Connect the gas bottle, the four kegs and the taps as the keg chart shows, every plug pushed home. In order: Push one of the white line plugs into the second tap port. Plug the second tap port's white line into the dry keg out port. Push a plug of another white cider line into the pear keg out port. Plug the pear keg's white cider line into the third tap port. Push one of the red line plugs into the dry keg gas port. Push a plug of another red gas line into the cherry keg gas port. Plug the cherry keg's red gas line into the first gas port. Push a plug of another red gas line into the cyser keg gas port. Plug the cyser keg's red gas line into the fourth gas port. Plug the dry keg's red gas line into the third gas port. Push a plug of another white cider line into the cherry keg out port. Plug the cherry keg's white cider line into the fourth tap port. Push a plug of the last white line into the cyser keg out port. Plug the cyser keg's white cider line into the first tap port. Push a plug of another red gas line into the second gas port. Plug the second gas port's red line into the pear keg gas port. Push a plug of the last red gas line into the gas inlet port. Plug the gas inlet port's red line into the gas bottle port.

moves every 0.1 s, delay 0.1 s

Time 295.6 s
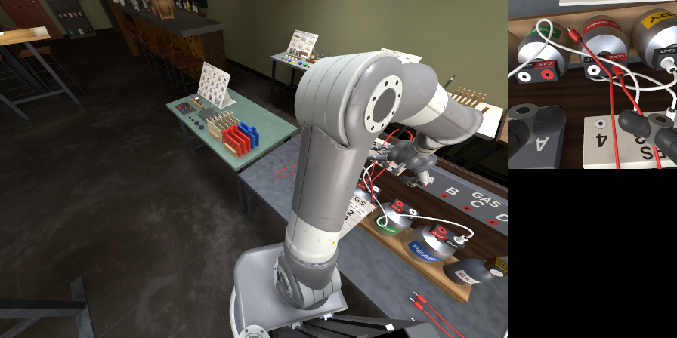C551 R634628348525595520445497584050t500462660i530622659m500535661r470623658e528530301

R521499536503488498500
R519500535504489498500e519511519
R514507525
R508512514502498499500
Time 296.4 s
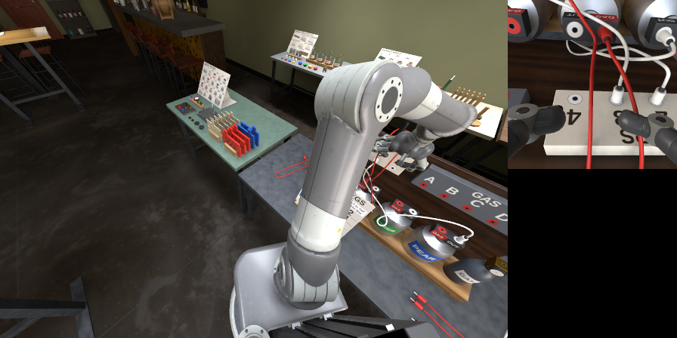C551 R645631366524593528432495573050t500462660i530622659m500535661r470623658e540536314

R503508503t500504498i500502498m500496498r500501499
R506515505t500503499m500497499
R507519507t500507497i500499501m500489496r500498501
R507517507t500499500i500503497m500498499r500502498
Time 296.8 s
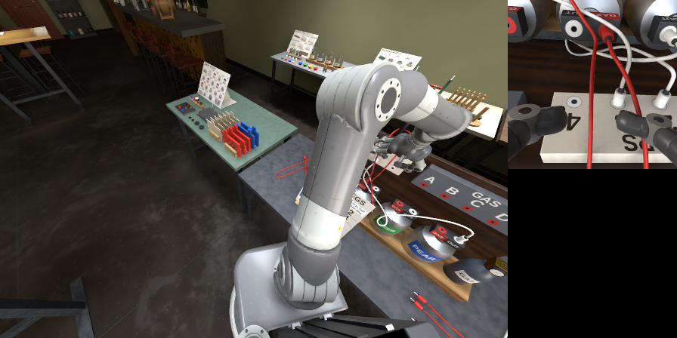C551 R646636367524593528432495573045t500465659i530621660m500533660r470622659e541538316

R505514505t500504498i500501499m500491497r500501499
R503511504t500501500i500504496m500503501
R502510503t500501500i500505496r500505496
R502510503
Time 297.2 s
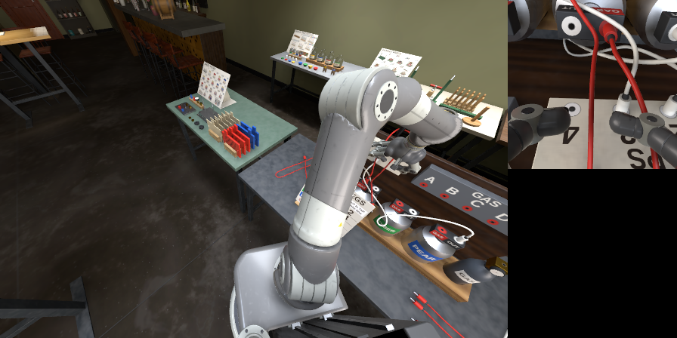C551 R648642370524593528432495573037t500468657i530621661m500527659r470620661e545541320

R502510503m500502501
R503510503i500501499m500501501
R502506501
R500502500
